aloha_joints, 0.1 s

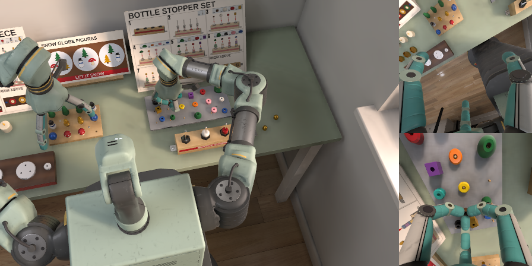R joints 80 30 -93 85 -128 97 71, 551 -164 31, 0 0 -100, -71 70 0, 8, tips 0 -11 132, 10 6 133, -11 6 132. L joints 119 38 -78 117 -103 131 -51, 352 153 375, 0 0 -100, 0 -100 0, 142, tips 0 82 147, 71 -41 147, -71 -41 147. Torso joints 348. Base. Camera -248 -54 1315, 45 -13 -88, -22 -98 3
[2.086, 0.657, -1.365, 2.043, -1.789, 2.288, -0.896, 1.00, 0.000, 0.082, 0.147, 0.071, -0.041, 0.147, -0.071, -0.041, 0.147, 1.403, 0.527, -1.623, 1.485, -2.228, 1.699, 1.232, 0.06, 0.000, -0.011, 0.132, 0.010, 0.006, 0.133, -0.011, 0.006, 0.132, 0.348, 0.000, 0.000, 0.000]

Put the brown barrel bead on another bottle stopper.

[2.086, 0.657, -1.365, 2.044, -1.789, 2.288, -0.895, 1.00, 0.000, 0.082, 0.147, 0.071, -0.041, 0.147, -0.071, -0.041, 0.147, 1.466, 0.599, -1.611, 1.672, -2.229, 1.785, 1.345, 0.00, 0.000, -0.007, 0.130, 0.003, 0.002, 0.128, -0.004, 0.002, 0.127, 0.349, 0.000, 0.000, 0.000]
